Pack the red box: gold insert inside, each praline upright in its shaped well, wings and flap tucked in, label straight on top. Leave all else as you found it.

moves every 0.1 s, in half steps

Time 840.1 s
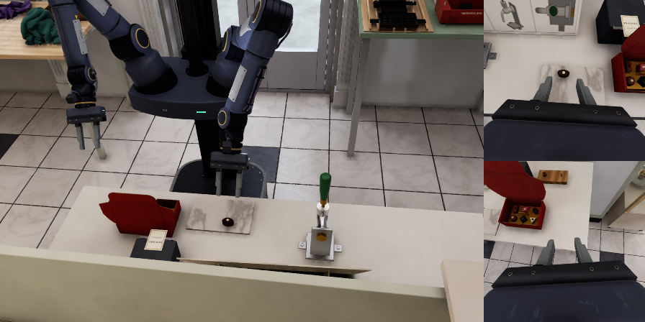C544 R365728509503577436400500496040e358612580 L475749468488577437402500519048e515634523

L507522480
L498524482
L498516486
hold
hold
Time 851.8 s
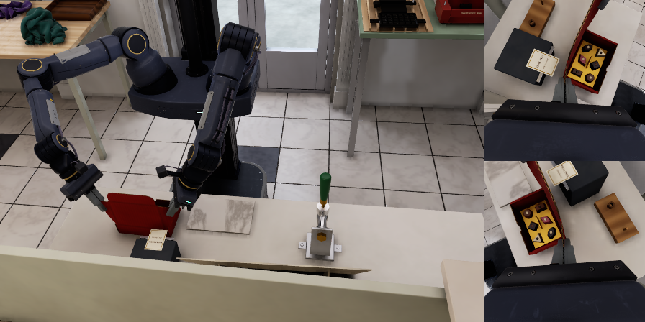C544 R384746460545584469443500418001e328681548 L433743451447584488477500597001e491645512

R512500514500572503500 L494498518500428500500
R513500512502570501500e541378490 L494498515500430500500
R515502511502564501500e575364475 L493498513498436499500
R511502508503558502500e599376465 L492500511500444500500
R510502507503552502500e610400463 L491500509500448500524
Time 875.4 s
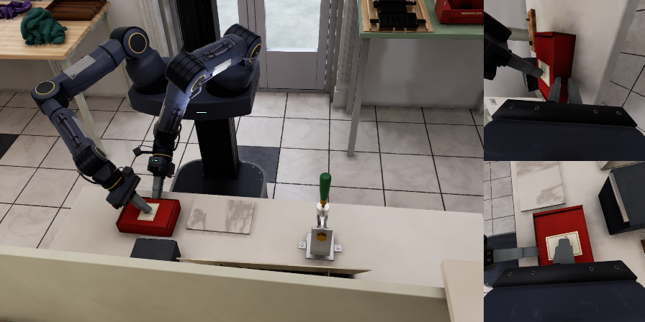C544 R413759468555582485474499403000e336696539 L414765484486553417509585552013e453665513

R507502535e484500516
R510498534e485500514
R508490530e486494512 L500498503499500502527
R500470520e489484509 L506488522
R489450512500500500540 L512474541502500504500
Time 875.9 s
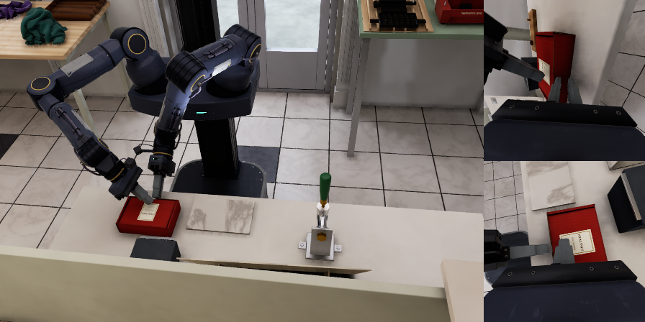C544 R413756474555582485474500403000e332694543 L415764487485553416509585552013e453665513

R467442515 L533460543509494514500
R441444524 L552448530516488526500
R419442530 L574436521526484539500
R409438533 L585428515531482547500
R412440533e458482561 L588426512531480549500
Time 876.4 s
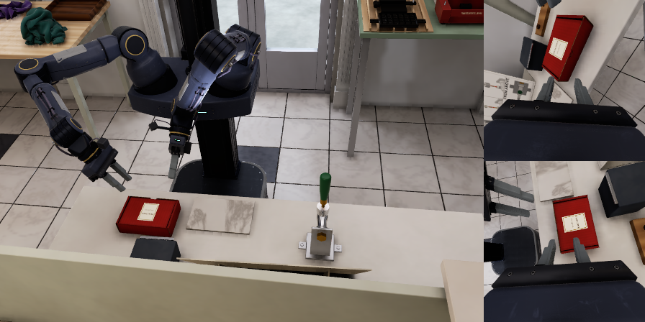C544 R395740481555582485474500403040e322684554 L431749493477563426478571567040e476650511

R422448530e467492553 L579432510529482545500
R439460523 L563446508521486535500e631444537
R459472515 L544462504514490525500
R481488509 L522484504508494513500
hold
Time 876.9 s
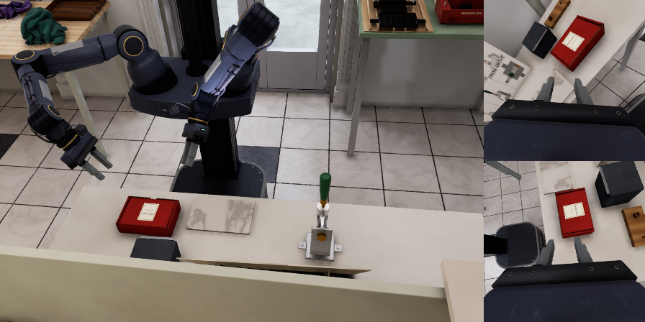C544 R383733485555582485474500403040e316682564 L443738495469567433456552573040e505637519

hold
hold
hold
R500498503
hold
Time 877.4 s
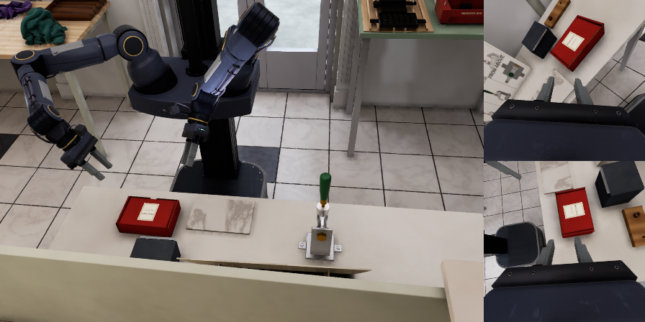C544 R383733485555582485474500403040e316682564 L443739495469567433456552573040e505637518

hold
hold
hold
hold
hold
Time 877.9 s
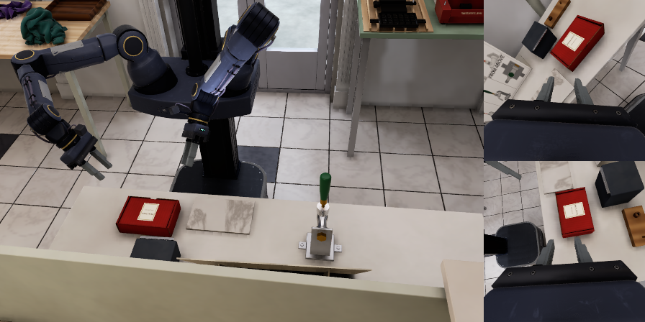C544 R383733485555582485474500403040e316682565 L443739495469567433456552573040e505637518

done
